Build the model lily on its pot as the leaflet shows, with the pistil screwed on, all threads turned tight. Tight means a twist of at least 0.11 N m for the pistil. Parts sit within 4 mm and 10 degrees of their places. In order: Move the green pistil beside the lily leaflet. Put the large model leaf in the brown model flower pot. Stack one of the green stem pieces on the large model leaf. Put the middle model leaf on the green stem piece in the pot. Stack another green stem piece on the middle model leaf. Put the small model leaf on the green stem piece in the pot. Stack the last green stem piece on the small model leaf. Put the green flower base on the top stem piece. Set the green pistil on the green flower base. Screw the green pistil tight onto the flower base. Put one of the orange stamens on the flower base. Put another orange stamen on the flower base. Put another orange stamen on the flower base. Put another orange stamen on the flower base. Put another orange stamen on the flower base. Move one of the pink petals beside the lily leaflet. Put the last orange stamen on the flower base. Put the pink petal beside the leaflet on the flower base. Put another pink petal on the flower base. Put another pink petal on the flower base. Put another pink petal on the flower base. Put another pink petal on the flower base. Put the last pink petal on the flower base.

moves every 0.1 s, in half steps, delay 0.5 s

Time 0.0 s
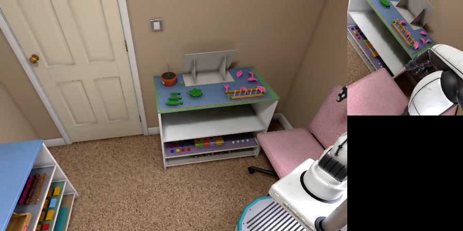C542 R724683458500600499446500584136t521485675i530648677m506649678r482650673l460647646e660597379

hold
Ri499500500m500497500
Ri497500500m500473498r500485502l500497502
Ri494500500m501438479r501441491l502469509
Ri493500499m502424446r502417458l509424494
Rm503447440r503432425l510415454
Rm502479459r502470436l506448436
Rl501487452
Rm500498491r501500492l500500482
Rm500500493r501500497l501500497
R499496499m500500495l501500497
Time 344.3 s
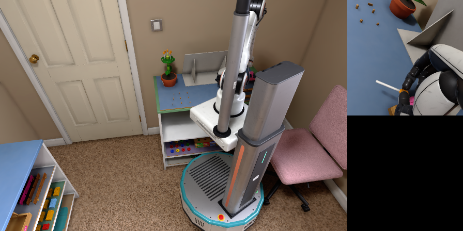C542 R585738591505599510418499557000t525551654i526578657m509562596r486559586l469558577e592580527

R521488476531450498500
R523492478531452501500
R524494476533450505500
R526496477530452508500
R527498479530452511500
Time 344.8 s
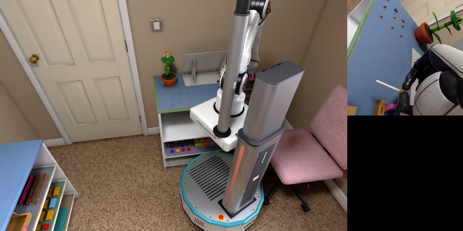C542 R588731586503590543401497511000t525551655i526578657m509563593r486560583l469558575e596578521

R530500479529450516500
R530504479528450517500
R529508480526450518500
R529512480524450521500
R527518482521452524500
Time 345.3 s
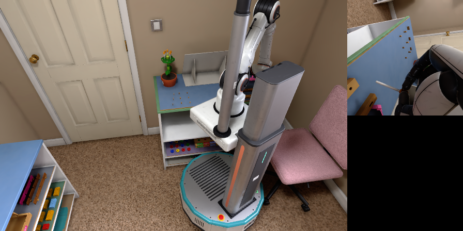C542 R592727582477574563405497469000t525551655i526578657m509563592r486560582l469559574e607584522

R525522485520454523500
R515522492515466519500
R508520497509476514500
R501512499505488507500
hold
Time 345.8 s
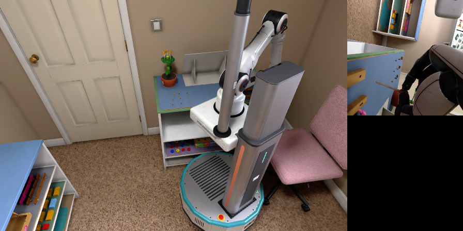C542 R599727575432545557434496425000t525551654i526578657m509563592r486560582l469559574e626606532

Ri500497499
R500500500499500499500t501503499i500498500m500500501r500499501l501499501
Rm500500502r500499502l501499502
Rm500500503r500499503l501499503
Ri500498499
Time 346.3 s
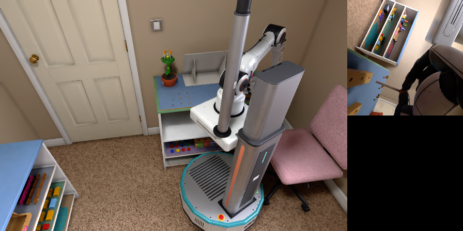C542 R602730573414529543455497411000t525551654i526578657m509563592r486560582l469559574e630619538

hold
R496498499
hold
R497498500m500500502r500500501
hold
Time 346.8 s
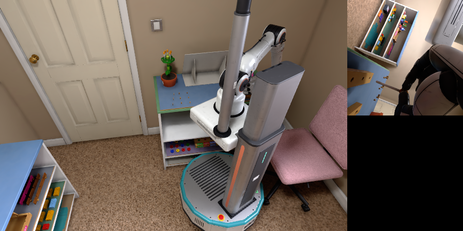C542 R602730573415530542455496411000t525552655i526578657m509563595r486559584l470557577e630620538

hold
hold
R500508500501500499500
R501516499503500494500
R501518499
R500512497
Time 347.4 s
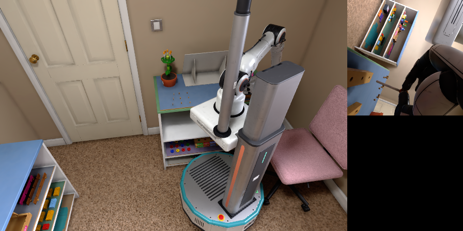C542 R601730573415530542455496411000t525552655i526578657m510562597r486559586l470557577e629619538

R499510499
R499508499
R499508499
R499508499
hold
hold
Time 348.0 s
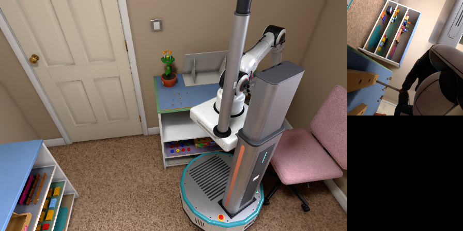C542 R602734573415531543455499411000t525552655i526578657m510562597r486559586l470557577e630621538

hold
R497500500t500501499i500499499
Rt501500500i500499500
Rt500499500i500501500
Rt500498500i500502500
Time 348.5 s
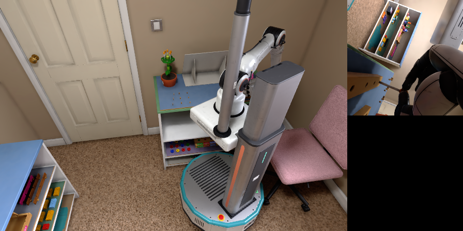C542 R602736573415531543454498411000t525552655i526578657m510562597r486559586l470557577e630622538

Rt500497500i500503500
Rt500495500i499507500m500500502r500499502l500499502
Rt499496500i499507500m500499505r500498504
Rt499498500m499498505r500498504l500500504
Rm499499505r500499504l500500502
Ri500501499r500500503l500500502
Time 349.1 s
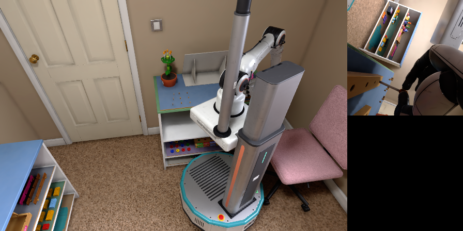C542 R602736573415532543454498411000t525550655i526579657m510563597r486559586l470557577e630622539

R499488499m500501503r500500503l500500502
R499470499
R501452499l501500502
R501442499i500499500l501499501
R501442499l501499501
